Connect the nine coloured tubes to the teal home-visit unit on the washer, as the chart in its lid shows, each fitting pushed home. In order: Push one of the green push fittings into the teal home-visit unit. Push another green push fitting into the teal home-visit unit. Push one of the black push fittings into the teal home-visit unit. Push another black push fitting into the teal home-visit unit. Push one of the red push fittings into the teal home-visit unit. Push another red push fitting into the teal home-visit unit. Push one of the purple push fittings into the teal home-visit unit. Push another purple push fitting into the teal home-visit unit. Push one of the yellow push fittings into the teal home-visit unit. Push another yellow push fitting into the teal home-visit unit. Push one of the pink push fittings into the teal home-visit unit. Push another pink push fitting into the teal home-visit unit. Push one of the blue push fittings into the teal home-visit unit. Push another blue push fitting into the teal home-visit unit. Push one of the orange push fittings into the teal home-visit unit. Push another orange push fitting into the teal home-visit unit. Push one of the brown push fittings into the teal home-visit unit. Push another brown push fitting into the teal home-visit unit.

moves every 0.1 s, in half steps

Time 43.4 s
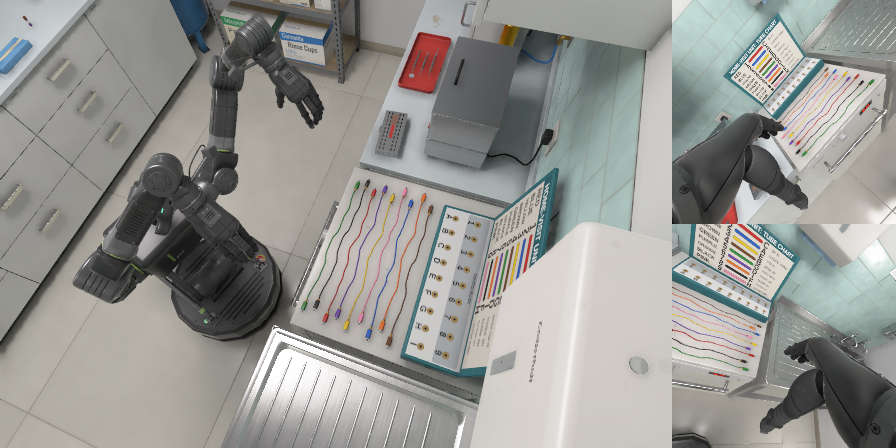C564 R425705342500600500580500440096t515488623i521606624m504606625r487607622l472604602e354702317 L456709435500600500420500560096t515512623i521394624m504394625r487393622l472396602e397717483

R496498498 L496498500
R496492500 L496492500
R492482502500500498500e498486506 L494482502e508494508
R490468504e496472506 L492468502500500498500e511480513
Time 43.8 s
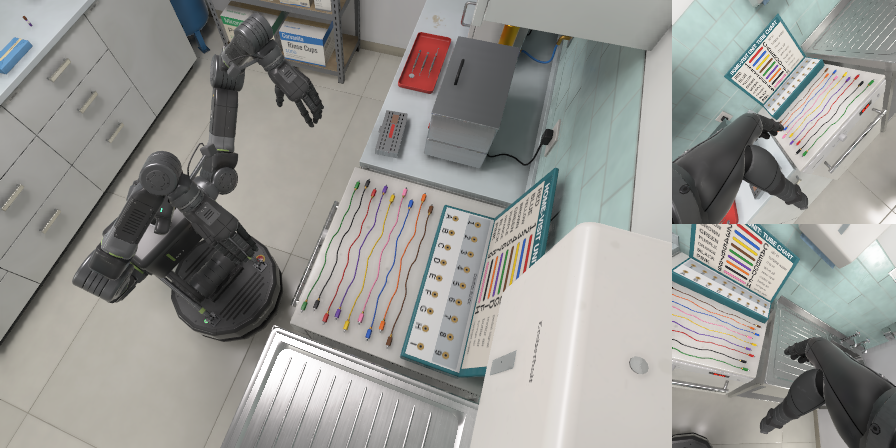C564 R425703342500600500580500440096t515488623i521606624m504606625r487607622l472604602e354702318 L456707435500600500420500560096t515512623i521394624m504394625r487393622l472396602e398717483

R490454504e492458508 L490456504e509466518
R492446502e495454516 L490446503500500498500e505454512
R494442500498500498500e495452522 L494442500e504448508
R498448498e495454518 L498446498e500450508
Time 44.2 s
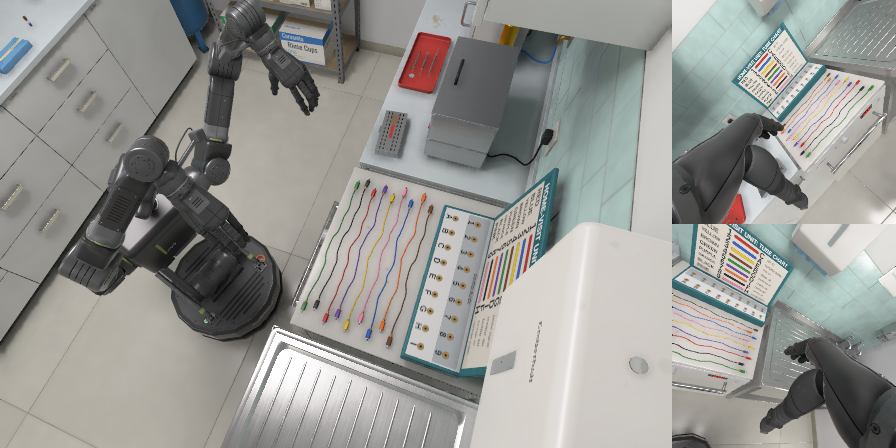C564 R424692343501600499580498440096t515488623i521606624m504606625r487607622l472604602e352692321 L454696436501600500420501560096t515512623i521394624m504394625r487393622l472396602e399708486

R500456498500500500500e497456512 L500454498e501454510
R500454498e495454514 L500452498e499452510
R498452498e495454514 L498452498e498452508
R498456498e495456510 L498456498e497452510
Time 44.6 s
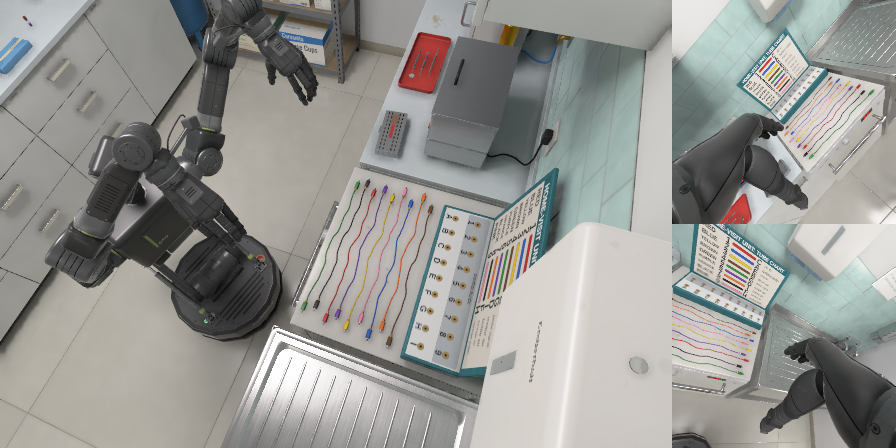C564 R424683343501600499580499440096t515488623i521606624m504606625r487607622l472604602e350683323 L454687436501600500420501560096t515512623i521394624m504394625r487393622l472396602e398697487

R498456496e497456512 L500454496e498452508
R500458496e497458510 L500458496e498454508
R502456496e497458514 L502454496e500454506
R502458496e497458512 L502458496e500454506
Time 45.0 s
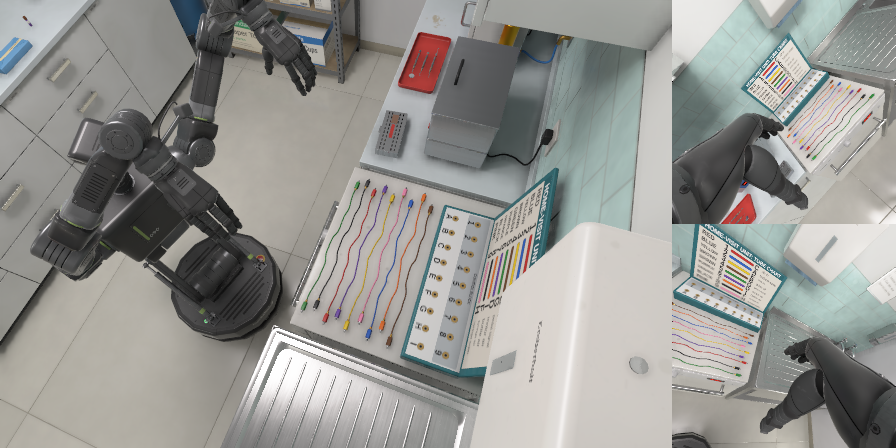C564 R424674343501600499580499440096t515488623i521606624m504606625r487607622l472604602e349674325 L455678436501600500420501560096t515512623i521394624m504394625r487393622l472396602e398687488

R500460496e499460512 L502458496e500456504
R500460496e499460512 L500458496e500456504
R502462496e501462512 L500458496e502458504
R502462494502500500500e501462510 L502460496500500502500e502460504
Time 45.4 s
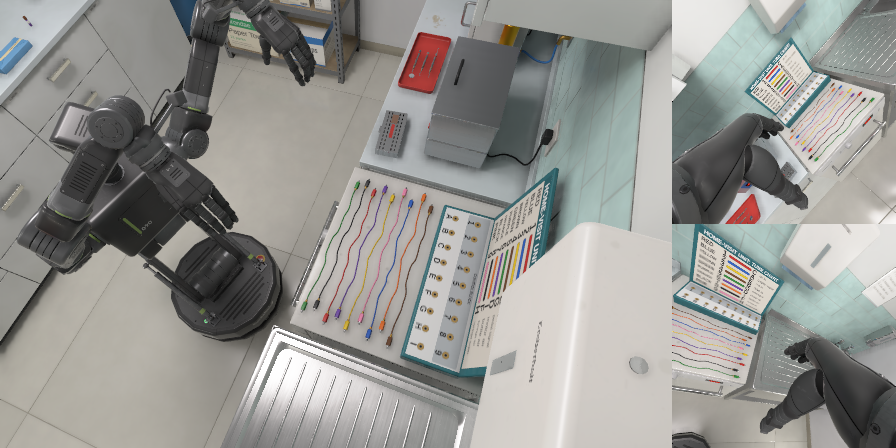C564 R425666342501600499580499440096t515488623i521606624m504606625r487607622l472604602e349666327 L455670435501600500420501560096t515512623i521394624m504394625r487393622l472396602e398678489

R502468494e500464504 L504468496e504462506
R502480494e500468496 L502478494e506472510
R502492494500500502500e502484496 L502490494e506490510
hold
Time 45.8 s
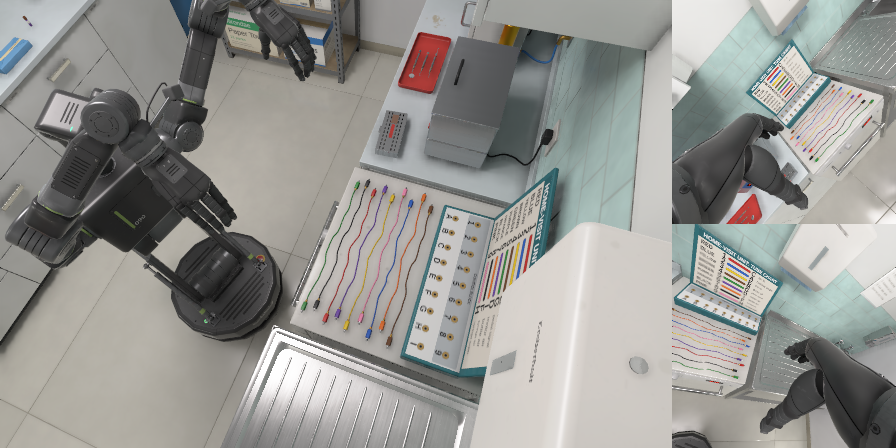C564 R425663342500600500580500440096t515488623i521606624m504606625r487607622l472604602e348660326 L455667435500600500420500560096t515512623i521394624m504394625r487393622l472396602e399672490

R500500498
hold
hold
hold
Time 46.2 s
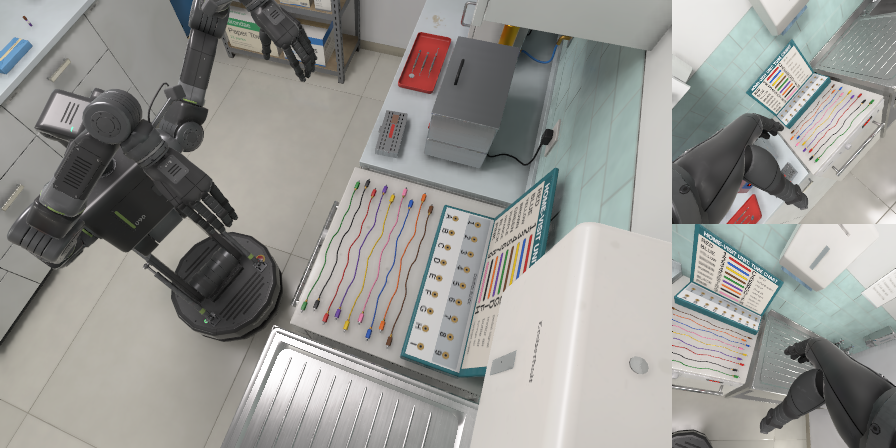C564 R425663342499600500580500440096t515488623i521606624m504606625r487607622l472604602e349660326 L456667435500600500420500560096t515512623i521394624m504394625r487393622l472396602e399672490

B502502502
B509507507
B519514514
R508502498500500500500 B530521521
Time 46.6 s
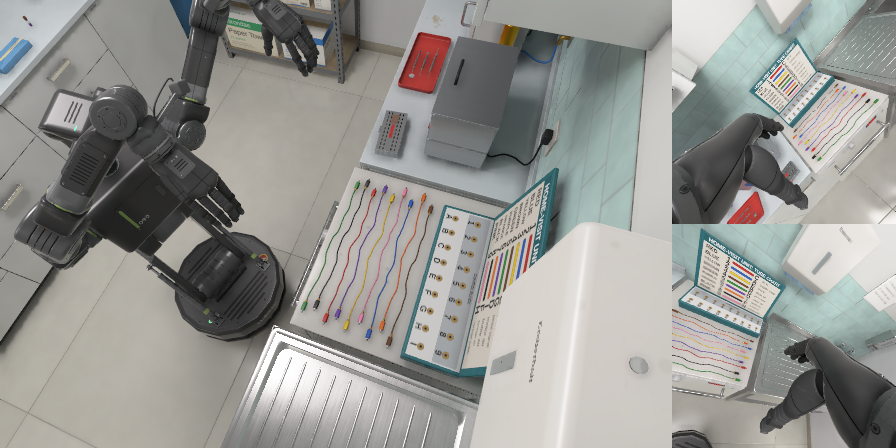C564 R431662345500600500582500442096t515488623i521606624m504606625r487607622l472604602e355660327 L459666438501600500418501558096t515512623i521394624m504394625r487393622l472396602e402672491

R516504497 B538528527
B545534533
B550539537
B553541540
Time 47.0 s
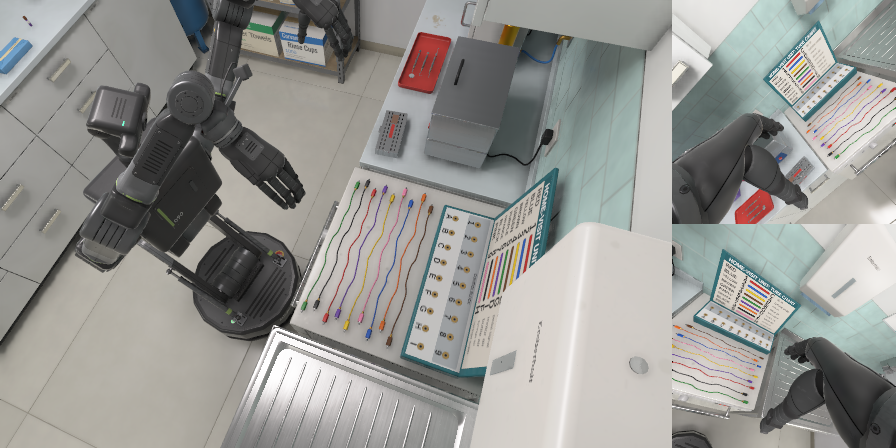C564 R461663355500600500587500450096t515488623i521606624m504606625r487607622l472604602e382660330 L480667451500600500413500550096t515512623i521394624m504394625r487393622l472396602e415672497

B554542540
B553541539
B550539537
B545534533
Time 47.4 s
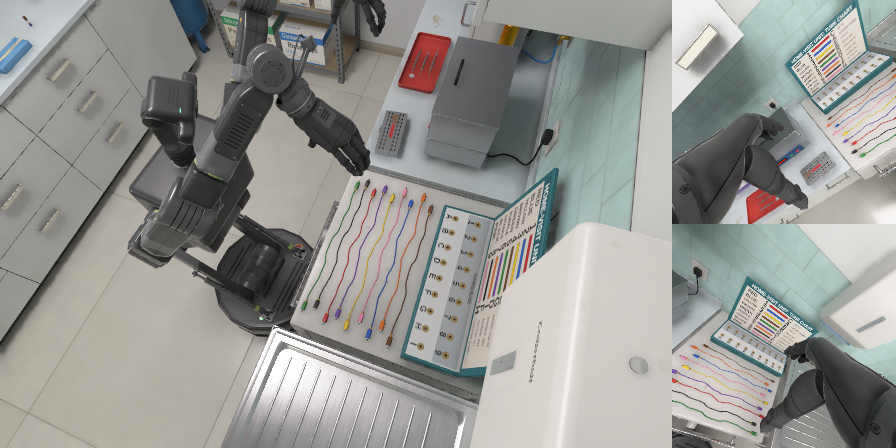C564 R492663371500600500592500460096t515488623i521606624m504606625r487607622l472604602e416660337 L500667468500600500408500540096t515512623i521394624m504394625r487393622l472396602e430672507

B538528528
B530522522
B519515515
B510507507
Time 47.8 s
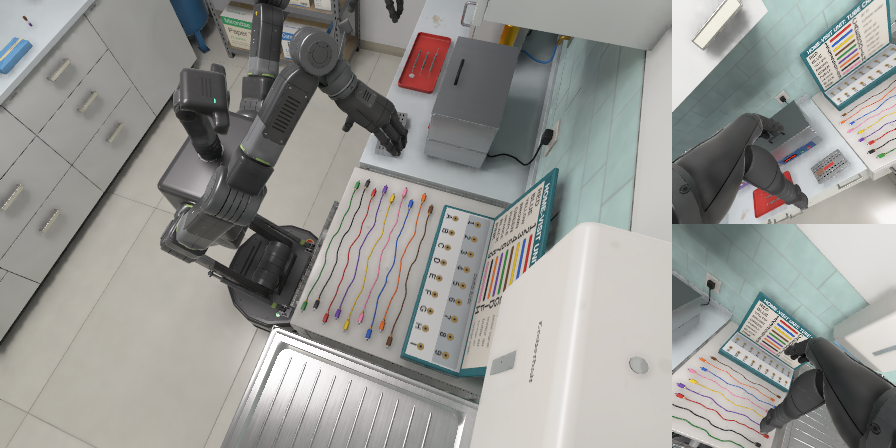C564 R507663380499600500594500466096t515488623i521606624m504606625r487607622l472604602e436660342 L509667478500600500406500534096t515512623i521394624m504394625r487393622l472396602e438672514

hold
hold
hold
R504502500
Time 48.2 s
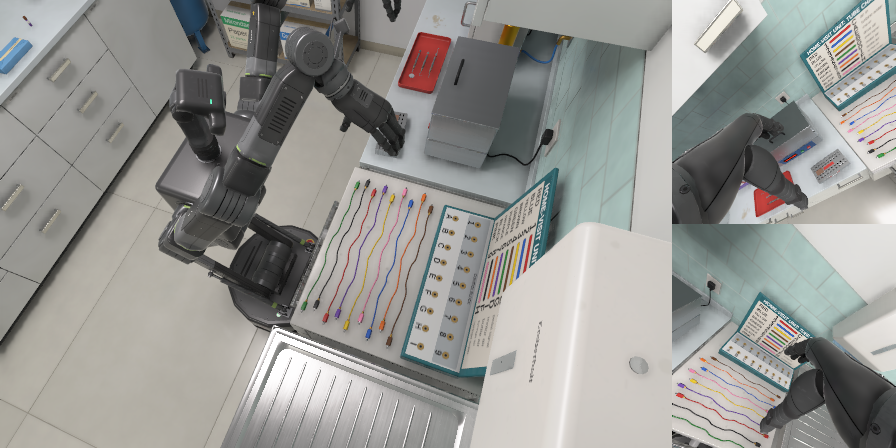C564 R505662379500600500594500466096t515488623i521606624m504606625r487607622l472604602e437660342 L508666477500600500406500535096t515512623i521394624m504394625r487393622l472396602e438672514

hold
hold
hold
hold
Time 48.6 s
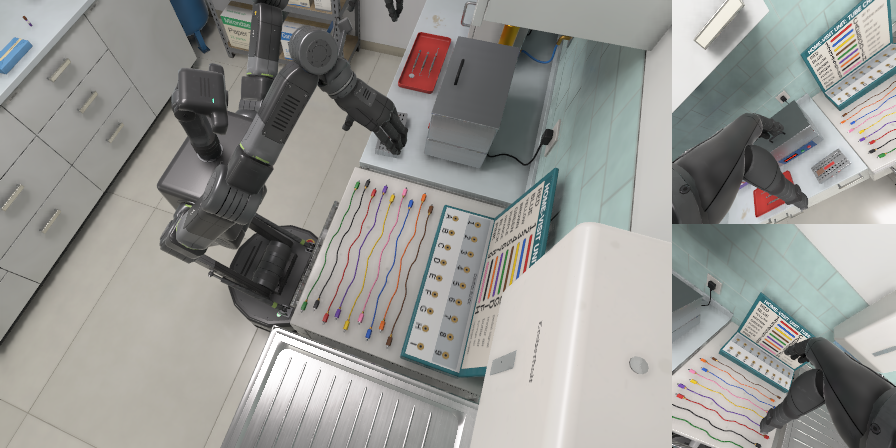C564 R506663380500600500594500466096t515488623i521606624m504606625r487607622l472604602e437660343 L509667478500600500406500535096t515512623i521394624m504394625r487393622l472396602e439672514

hold
L500498498i499500500m500504500
R500500500 Li498500500m500524497r500516501l500505502
Li496500500m501550480r500543492l502529507
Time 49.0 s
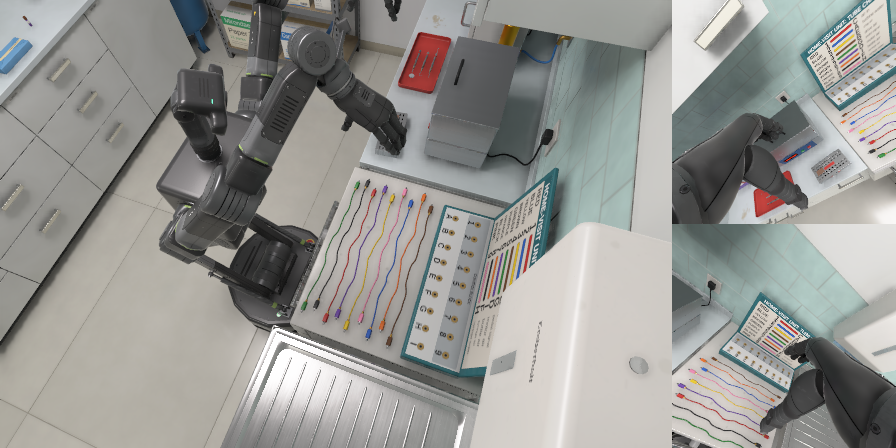C564 R506663380500600500594500466096t515488623i521606624m504606625r487607622l472604602e437660343 L509667478500600500406500535094t515512623i520394624m504412624r487405623l472400604e439672514

Li495500500m502553457r502561465l506557491
Lm502532458r503546448l507557463
Lm501511476r502519460l504530455
Lm500502493l500506469
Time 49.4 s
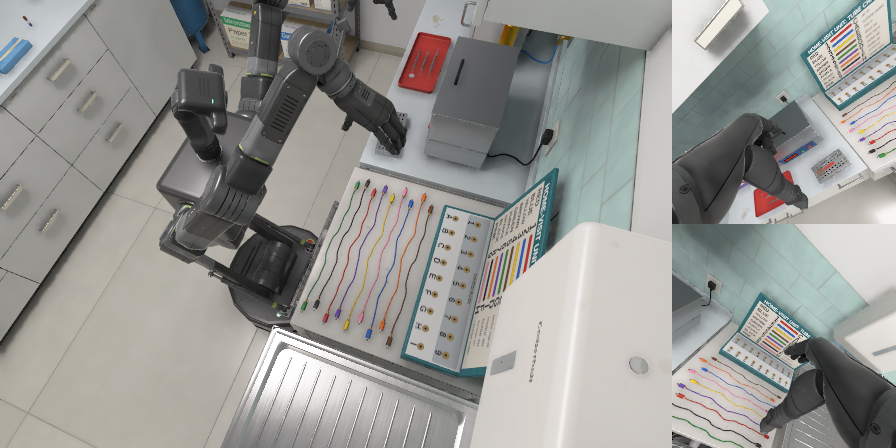C564 R506663380500600500594500466096t515488623i521606624m504606625r487607622l472604602e437660343 L509667478500600500406500534071t515512623i515396624m506456579r490460571l478462567e439672514

Lm500501495r500500496l500500491
Lr500500496l501499496
Ri499500500m500496500 Lr500499497l501500498
Ri497500500m500476497r500484501l500495502 Lr500500498
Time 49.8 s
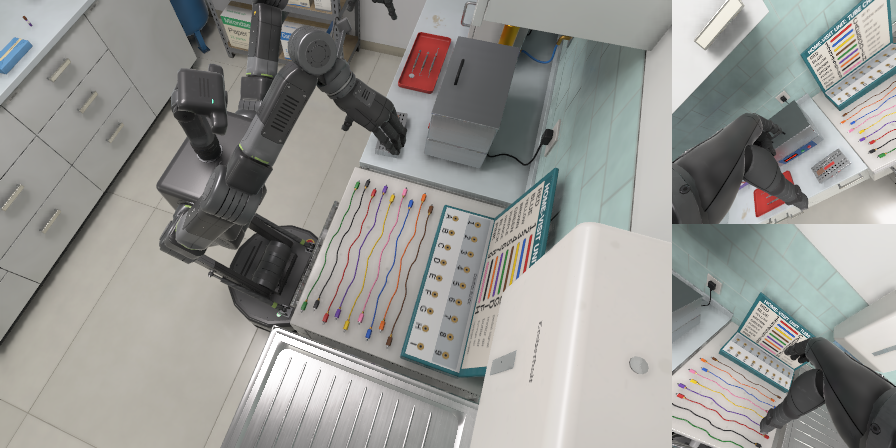C564 R506663380500600500594500466096t515488623i520606624m504603625r487606622l472604602e437660343 L509667478500600500406500535071t515512623i515396624m506457575r490460567l479461560e439672514

Ri496500500m501450480r500456492l502471507 Lr500500499l500500499
Ri496500500m502447456r502439465l506443491
Ri497500500m502468458r503455448l507443463
Rm501489476l504470455
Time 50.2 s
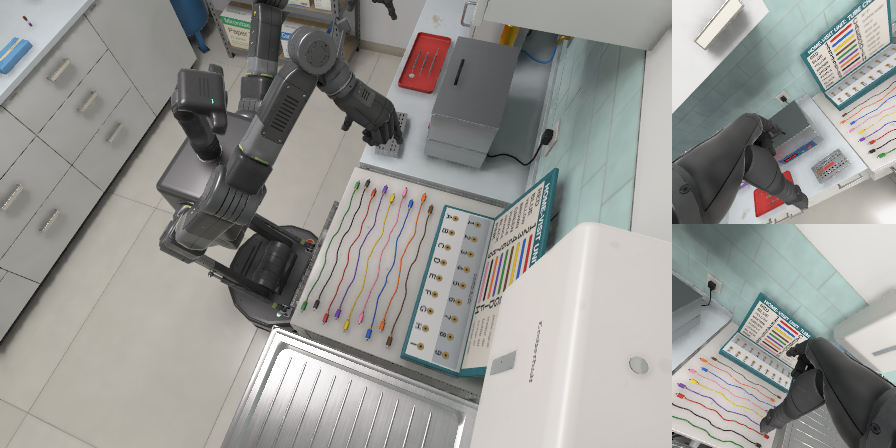C564 R506663380500600500594500466072t515488623i516605624m506545581r490540578l479539580e437660343 L509667478500600500406500535071t515512623i515396624m506457575r490460566l479461560e439672514

Rl500494469
Rm500499495l500500491
Rr500501496l501501496
L498500498
